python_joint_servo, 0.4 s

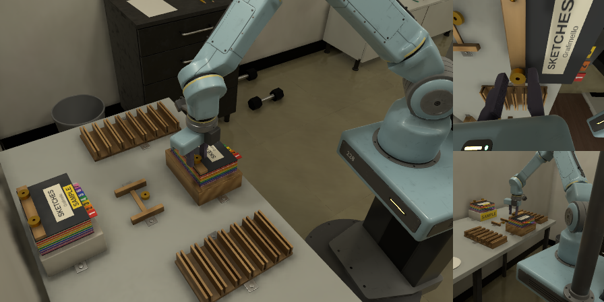R joints 35 46 31 101 -47 49 -113, 569 -128 878, 0 -1 -100, -91 -42 0, 30. Torso joints 519. Base. Camera 806 508 1507, -32 -67 -67, -92 39 5
arm.servo_j([0.616, 0.804, 0.549, 1.769, -0.826, 0.858, -1.972])
arm.gripper.move(0.030)
torso.move(0.519)
base.move(0.000, 0.000, 0.000)

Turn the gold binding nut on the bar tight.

arm.servo_j([0.702, 0.870, 0.692, 1.727, -0.987, 0.959, -2.714])
